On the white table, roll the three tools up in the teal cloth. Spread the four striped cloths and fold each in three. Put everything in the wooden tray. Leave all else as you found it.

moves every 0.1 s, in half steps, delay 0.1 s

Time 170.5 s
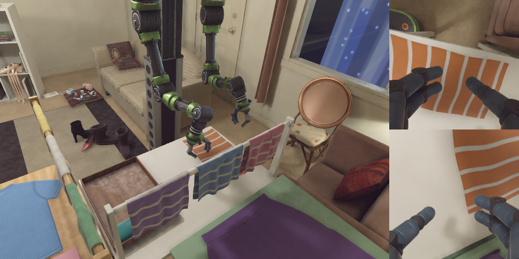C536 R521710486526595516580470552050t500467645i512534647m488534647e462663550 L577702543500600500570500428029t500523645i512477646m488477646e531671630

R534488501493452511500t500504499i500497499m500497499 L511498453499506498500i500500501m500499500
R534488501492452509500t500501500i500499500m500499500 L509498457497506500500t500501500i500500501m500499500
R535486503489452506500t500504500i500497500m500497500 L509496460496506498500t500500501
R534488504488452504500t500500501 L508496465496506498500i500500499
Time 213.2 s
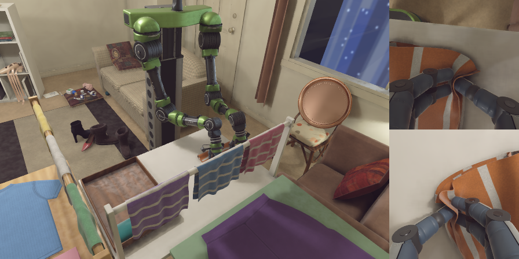C536 R540745505498600508465492593000t500492646i512505647m488505647e463705565 L574746530488598515560520423000t500508641i512492643m488491643e537702612

L496502501t500497500i500502500m500503500
Lt500499501i500500501m500501501
Lt500501501i500499501m500500501
Lt500502502i500499502m500499501
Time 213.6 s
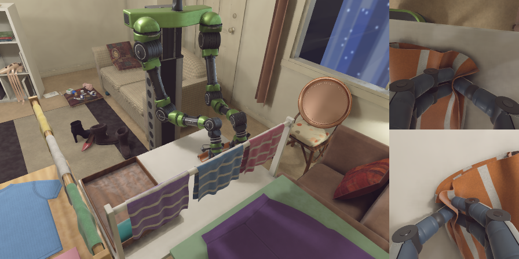C536 R540745505498600508465492593000t500492646i512505647m488505647e463705565 L574746530486597518560522423000t500508642i512491644m488491644e538701611

Lt500503502i500498502m500499501
Lm500499501
L497504500501500502500t500501501i500501500m500501500
L496504501505500503500t500498500i500503499m500504499
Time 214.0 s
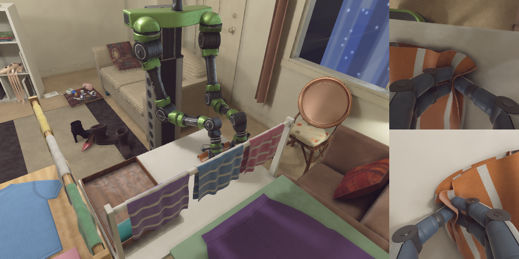C536 R540745505498600508465492593000t500492646i512505647m488505647e463705565 L574746530486597518560523423001t500508643i512490645m488490646e538701611

L495504504509500505500t500496498i500505498m500506498
L494504505509500505500t500491496i500509497m500509497
L494504505t500490495i500509496m500509496
hold
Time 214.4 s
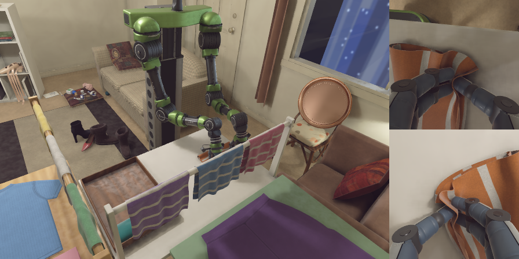C536 R540745505498600508465492593000t500492646i512505647m488505647e463705565 L573746530483596522559527424000t500507643i512493645m488492645e539700609

Li500508497
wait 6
R497498500 L497498502499500498500
R496494501 L495492504
R494486502 L494484505495500497500
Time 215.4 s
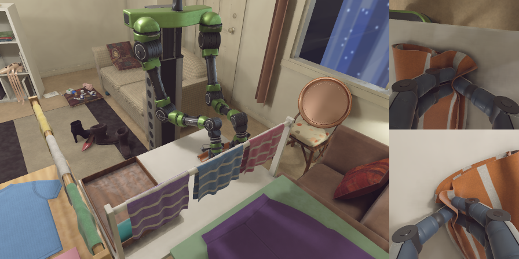C536 R540744505498600508465492593000t500492646i512505647m488505647e463705565 L573746531483596522559527424000t500507642i512493645m488493645e538700610

R494480505 L494476505493500495500
R492476506 L493472508492500493500
R492474506 L493468508492500493500
R492474503 L493468508492500493500
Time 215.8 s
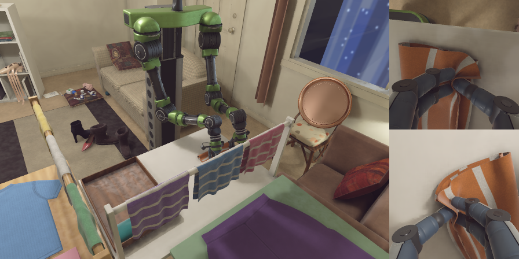C536 R539741506498600508465492593000t500492646i512505647m488505647e462705565 L572742532486597518560522423000t500507642i512493645m488493645e537702613

R492474503 L495468507492500493500
R492474503 L495470507492500493500
R492474503 L494470505493500495500
R494478505 L494476505495500497500
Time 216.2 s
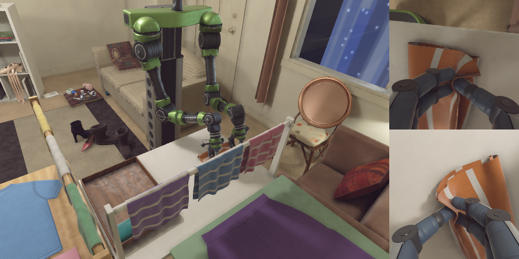C536 R539736507498600508465492593000t500492646i512505647m488505647e463705565 L572737533490599513560517422000t500507642i512493645m488493645e536703615

R494484502 L494480505495500497500
R496490501
hold
hold
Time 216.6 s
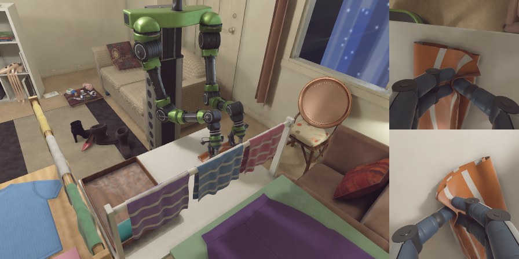C536 R538734507498600508465492593000t500492646i512505647m488505647e463705565 L571734534491599511561514422000t500507642i512493645m488493645e535704616

hold
R499506498501500502500 L500504497
R499512496 L501510494
R502522493504500502500 L505518491503500500500
R503528490 L506526488
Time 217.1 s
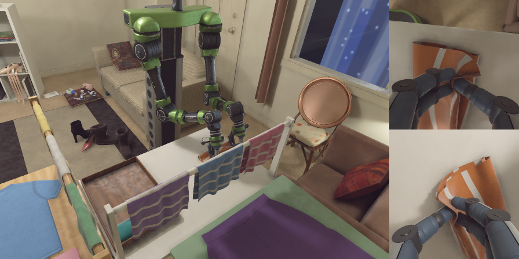C536 R538735507497600508465491593000t500492646i512505647m488505647e463705564 L571735533491599511561514422000t500507642i512493645m488493645e535704616

R504532489506500501500 L509530485504500502500
R504534489 L509530485
R504534489504500502500 L509530485501500502500
R505534491504500502500 L508530488501500502500
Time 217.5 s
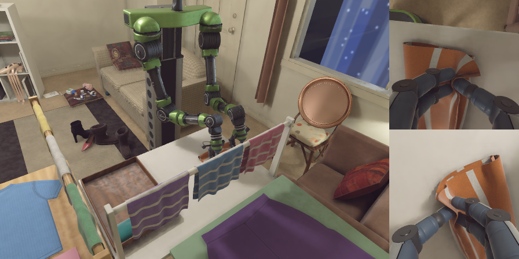C536 R540739506496599511465488593000t500492646i512505647m488505647e464704563 L573739531490599513560516422000t500507642i512493645m488493645e536703614

R504528492 L508526488501500502500
R504524492503500500500 L505520491
L502514493
hold
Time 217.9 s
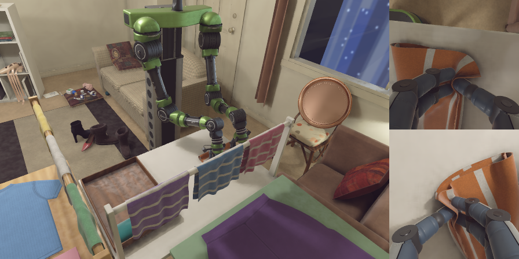C536 R541744504495599513465486593000t500492646i512505647m488505647e466703562 L575743529489598514560517422000t500507642i512493645m488493645e537702612

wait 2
Ri500489495 Lt500491496
Rt500508496i500495497m500495497 Lt500496498i500503498m500503498
Rt500496499i500507499m500507499 Lt500506502i500494501m500494501
Rt500487500i500514500m500515500 Lt500514503i500487502m500488502
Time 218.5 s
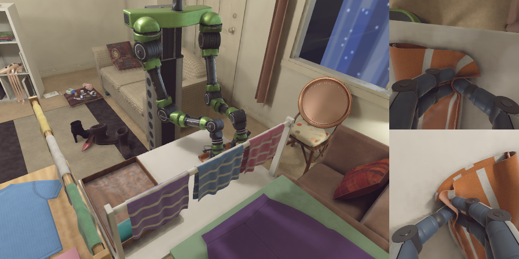C536 R541744504495599513465486593000t500492645i512506646m488506647e465703562 L575743529489599513560517422000t500508643i512492645m488491645e537702612

Rt500485500i500515500m500515500 Lt500515503i500487502m500487502
Lt500509501m500492501
Rt500496500i500505500
Rm500501500 Lt500501500i500499500
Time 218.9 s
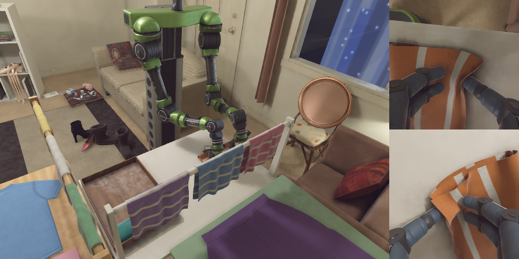C536 R541744504495599513465486593026t500478645i512521647m488520647e465703562 L575743529489599513560517422025t500522645i512479647m488480647e537702612

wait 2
R499498496499500498500t500499500i500501500m500501500 L500500497t500501500i500499500m500498500
R502496493t500497500i500504500m500504500 L504496492499500498500t500504500i500496500m500496500
R506490488496500498500 L507494489495500497500
R506488488496500498500t500496500i500504500m500504500 L506490488493500495500t500504500i500496500m500496500
R505486491495500497500t500496500i500504500m500504500 L505488491492500493500t500503500i500497500m500496500
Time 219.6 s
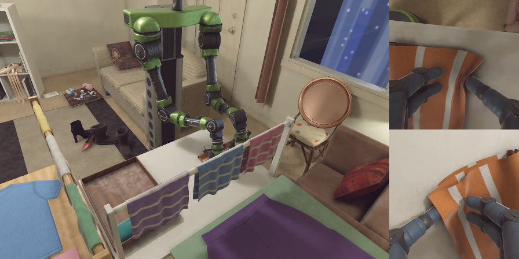C536 R542743503496599512465488593032t500475645i512524647m488524647e466703561 L576743528490599512560516422032t500525645i512476647m488476647e538701612

R502484493495500497500t500496500i500504500m500504500 L502486493492500493500t500504500i500496500m500496500
R500482497493498498500t500497500 L499486496492500493500m500497500
R496482501494496499500t500497500i500503500m500503500 L496486501493500495500t500503500i500496500m500497500
R492484506496492498500 L492486506493500495500t500502500
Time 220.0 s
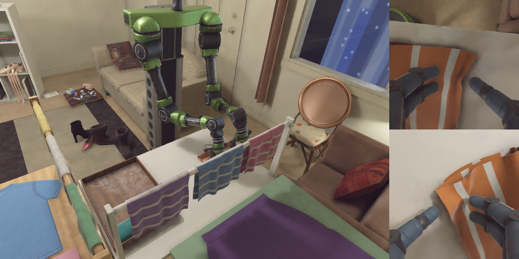C536 R543740502497600509464491593040t500471645i512528647m488528647e466703561 L576740527494599508561510421040t500529645i512472647m488472647e537702613

R489484512496490498500t500497500i500503500m500503500 L487484513t500503500i500497500m500497500
R484482518496490498500 L479482519496500495500
R479482525496490498500t500497500i500503500m500503500 L474482526498500497500t500503500i500498500m500497500
R471482531496490498500 L468482533498500497500
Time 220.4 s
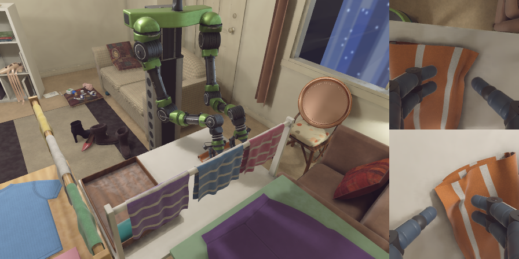C536 R541737504498600506460494591046t500468645i512531647m488531647e464705564 L575738529496600505561507421046t500532645i512469647m488469647e535704617

R469484535496490498500i500502500m500502500 L466482537496500498500t500502500i500498500m500498500
R471486534496490498500 L467484536
R474490528 L472488530499500498500
R481494518 L481492518
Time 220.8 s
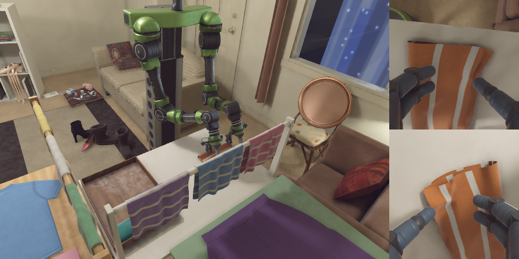C536 R537734509499600503455497589049t500466645i512533647m488532647e458707568 L570735534497600503561504421049t500534645i512467647m488467647e532706622

R489498509500498500500
hold
L497502500
hold
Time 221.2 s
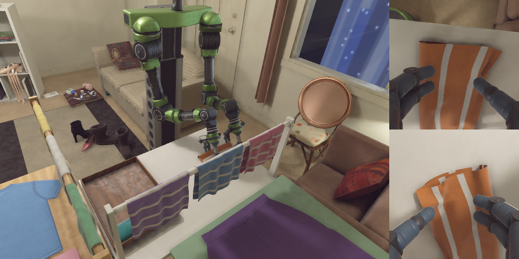C536 R535734511499600503454497589049t500466645i512533647m488533647e457707569 L568734536497600503561504421050t500534645i512467647m488467647e532707623

hold
R496510501500498500500 L497510500
R494522502500496500500t500499500i500501500m500501500 L497522502t500501500i500499500m500499500
R494536505500492500500 L495536504
R494544505502492499500t500499500 L495544504
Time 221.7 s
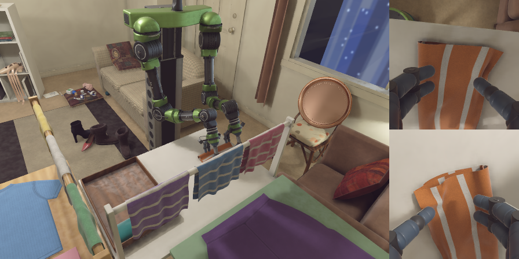C536 R535736511498600503452497588050t500466645i512533647m488533647e456708570 L568736536497600503561504421051t500535645i512467647m488467647e531707624

R494544505502490499500t500499500m500501500 L497544502m500499500
R494540505503492500500 L497540502
R495536504500494500500 L498536501
R496530501500496500500 L497530500
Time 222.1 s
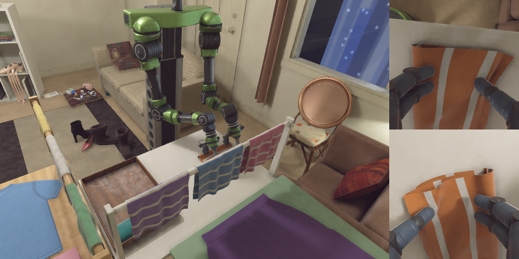C536 R535743512498600504448496585052t500465645i512533647m488534647e454708571 L568743537497600503561504421051t500535645i512467647m488466647e531708626

R497524500 L497524500
R497520500 L497520500
R499516498 L497514500
L497510500
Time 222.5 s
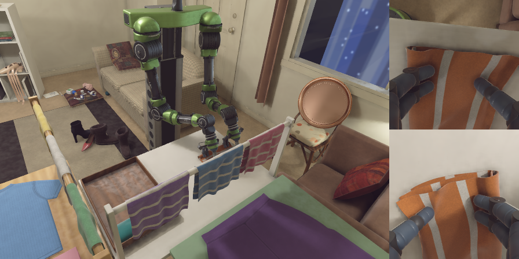C536 R535746512498600503447496585051t500465645i512533647m488534647e454709571 L568746537498600503561504421051t500534645i512466647m488466647e531708627

hold
R497508500
Lt500501501
hold
Rt500498501 Lt500502501
hold
Rt500504501i500495500m500495500 Lt500495500i500505500m500505500
hold
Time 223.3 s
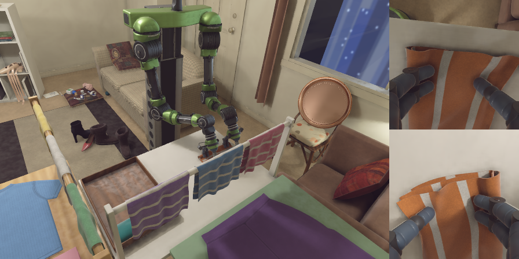C536 R535746512499600503447497585051t500466645i512533647m488534647e454709571 L568746537498600502561503421051t500534645i512466647m488466647e531708627

Rt500505500i500495500m500495500 Li500505500m500505500
Rt500505500i500495500m500495500 Lt500495500i500506500m500505500
Rt500505500i500495500m500494500 Lt500495500i500506500m500506500
Rt500505500i500495500m500494500 Li500506500m500506500
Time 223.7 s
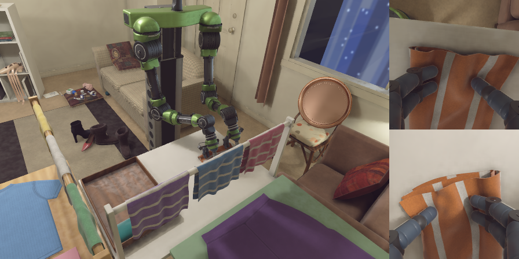C536 R535746512499600502447497585042t500469645i512528647m488528647e454709571 L568746536498600502561503421042t500531645i512471647m488472647e531708627

Rt500505500i500495500m500494500 Lt500495500i500506500m500506500
Rt500505500i500495500m500494500 Li500506500m500506500
Rt500505500i500495500m500494500 Lt500496501i500506500m500506500
Rt500505500i500495500m500494500 Lt500496501i500506500m500506500
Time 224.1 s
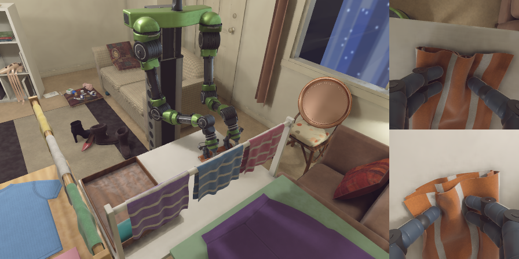C536 R535746512499600503447497585031t500474645i512522647m488521647e454709571 L568746536498600502561503421031t500526645i512478647m488478647e531708627

Rt500505500i500495500m500494500 Lt500495500i500506500m500506500
Rt500505500i500495500m500494500 Lt500494500i500506500m500506500
Rt500504500i500495500m500494500 Lt500494500i500506500m500506500
Rt500504501i500495500m500494500 Lt500495500i500506500m500506500
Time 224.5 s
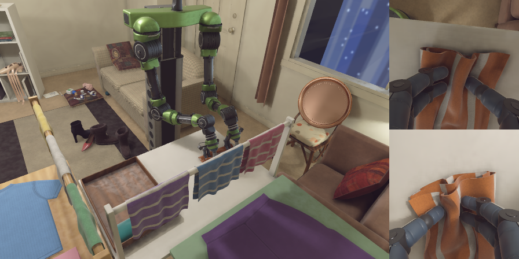C536 R535746512499600503447497585019t500480645i512516647m488514647e454709571 L568746536498600502561503421018t500521646i512485647m488486647e531708627

Rt500504501i500495500m500494500 Lt500495500i500506500m500506500
Rt500505500i500495500m500494499 Lt500495500i500507500m500506500
Rt500506500i500494500m500493500 Lt500499500i500507499m500507499
Rt500506500i500494500m500494500 Li500508499m500508499
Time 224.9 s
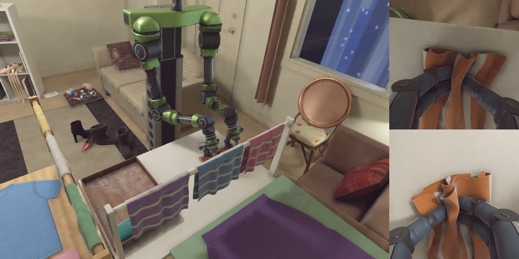C536 R535746512499600503447497585009t500484646i512511647m488508647e454709571 L568745537498600502561503421009t500517646i512490648m488491648e531708627

Rt500500499i500493499m500494499 Li500508499m500508499
Ri500492499m500494499 Li500507499
Rt500499500i500492499 Lt500493498i500506497m500506497
Rt500501500i500497499m500498499 Lt500482493i500513493m500513493
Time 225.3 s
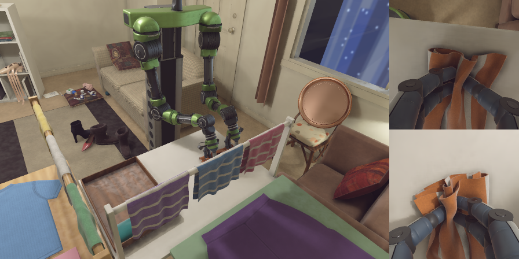C536 R535746512499600503447497585005t500483645i512507648m488503648e454709571 L568745537498600503561503421005t500518646i512495648m488496648e531708627

Rt500511496i500491495m500491495 Lt500474487i500519489m500520488
Rt500521490i500483491m500484491 Lt500474487i500520489m500521488
Rt500526486i500478488m500479488
Rt500525487
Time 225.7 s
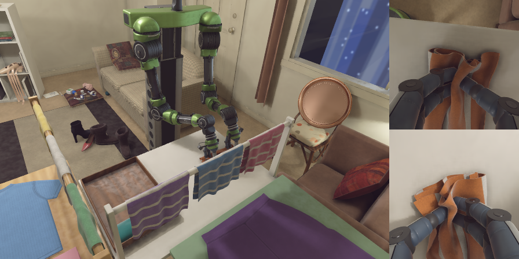C536 R535746512499600503447496585001t500486644i512504646m488502647e454709571 L568746537498600503561504421001t500515644i512496646m488497647e531708627

Ri500480489
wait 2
R496502498 L498504501
R496496498 L498498501
R494486499 L498488501
R496476501 L497476502
R494466502 L495466504
R494460505499502498500 L494460505499500498500
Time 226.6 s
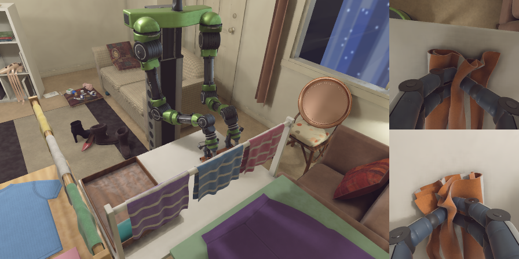C536 R535743512498600504447496585000t500486644i512504646m488503647e454708571 L568743537497600503561504421000t500515645i512496646m488498647e531708627

R491456507497504500500 L492456506
R490452510497506500500 L490452510499500498500
R486448514497506500500 L486448514499500498500
R482444519499506498500 L482444519499500498500
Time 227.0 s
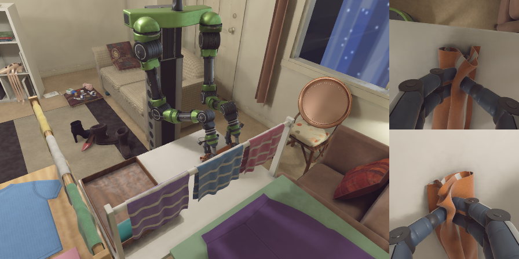C536 R534736513499600502449498586000t500486644i512504646m488503647e454708571 L567736538498600502561503421000t500515645i512496646m488498647e531708627

R479440525499506498500 L479440525498500497500
R476438527499506498500 L477438529
R476444524497506500500 L478444527
R481456521 L482454522499500498500
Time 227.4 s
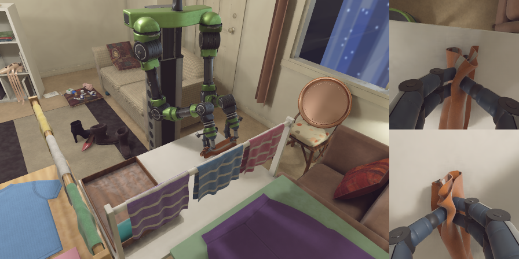C536 R531726517500600501452499588000t500486644i512504646m488503647e453709572 L564726542500600501561501421000t500515645i512496646m488498647e530708628

R487474513 L487472513
R492488506500502500500 L492486506
hold
hold
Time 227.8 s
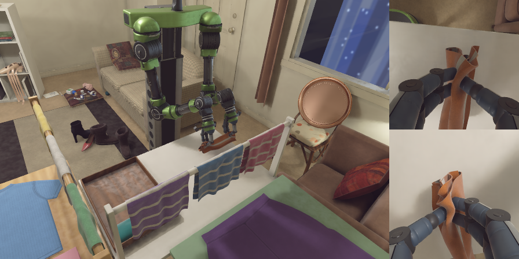C536 R529721519500600500453500588000t500486644i512504646m488503647e453709573 L563721544500600500561500421000t500515645i512496646m488498647e529708628

hold
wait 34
B500496500
B500487500
B500476500
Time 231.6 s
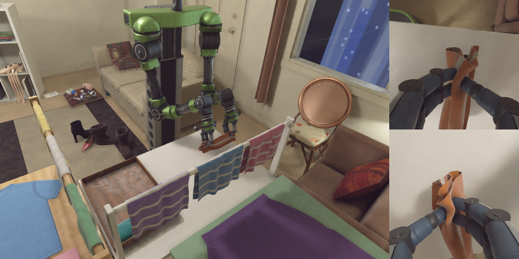C536 R529721519500600500454500589000t500486644i512504646m488503647e452709572 L562721544500600500561500421000t500515645i512496646m488498647e528708627

B501466500
B501457500
B501449500
B501442500
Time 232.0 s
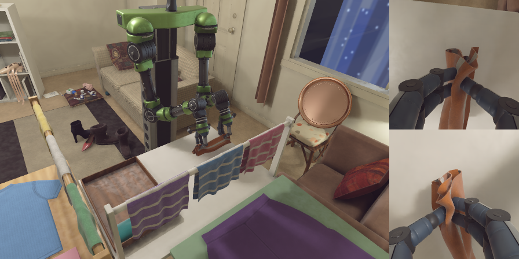C536 R517721510500600500454500589000t500486644i512504646m488503647e439709561 L550721535500600500561500421000t500515645i512496646m488498647e515708616

B501436500
B501431500
B501419501
B502421502
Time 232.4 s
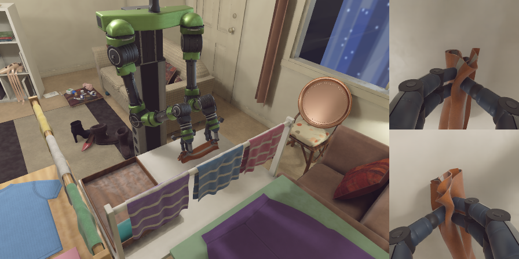C536 R494721492501600501454500589000t500486644i512504646m488503647e418709544 L528721517501600501561500421000t500515645i512496646m488498647e493708601

B501428500
B501432500
B501436500
B501440500
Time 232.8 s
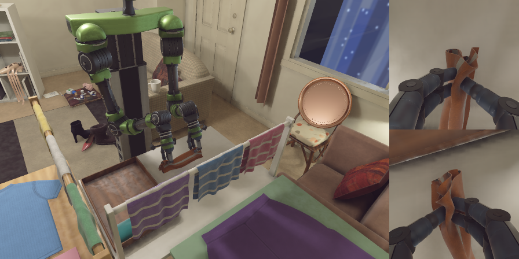C536 R473721475500600500453500588000t500486644i512504646m488503647e396708526 L506721500500600500561500421000t500515645i512496646m488498647e470709584

B500445500
B500451500
B500459500
B501468500
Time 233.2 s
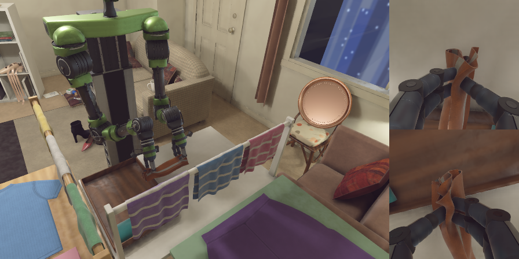C536 R454721461501600501453500588000t500486644i512504646m488503647e380708513 L488721486500600500561500421000t500515645i512496646m488498647e454709571

B500477500
B500488500
hold
hold
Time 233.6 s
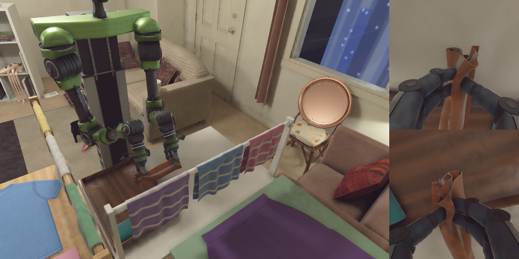C536 R449721456500600500453500588000t500486644i512504646m488503647e375708509 L482722481500600500561500421000t500515645i512496646m488498647e449709567

hold
hold
hold
hold
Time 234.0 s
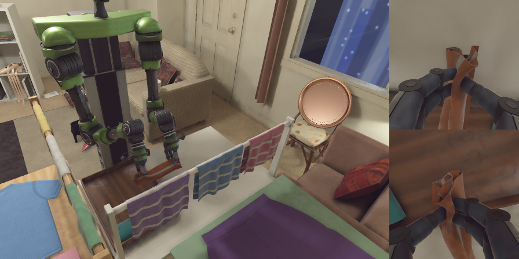C536 R449721456500600500453500588000t500486644i512504646m488503647e375708510 L482721481500600500561500421000t500515645i512496646m488498647e449709567

hold
hold
hold
hold
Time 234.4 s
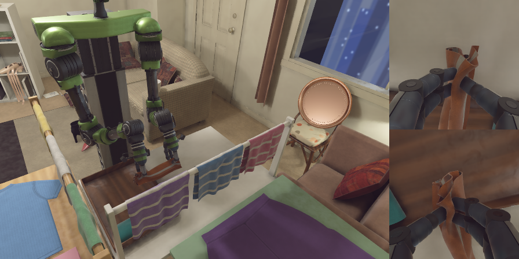C536 R449721456500600500453500588000t500486644i512504646m488503647e375708510 L482721481500600500561500421000t500515645i512496646m488498647e449709567

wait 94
R482500496500502500500 L482500496
R463500491 L463500491500502500500
R435502485500504500500 L435500485
R414504482500506500500 L414502482500504500500
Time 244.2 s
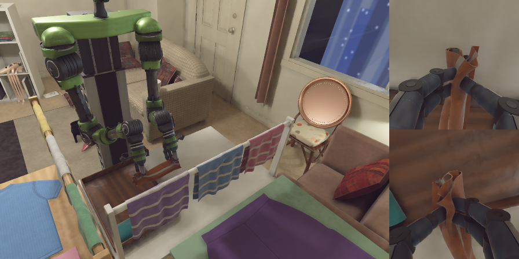C536 R446721455500600500454500589000t500486644i512504646m488503647e372709510 L479721480500600500561500421000t500515645i512496646m488498647e448709567

R403504480500508500500 L404502479500504500500
R401502481500508500500 L401504481500506500500
R405502483498508501500 L405504483
R409504485498508501500 L409504485500504500500
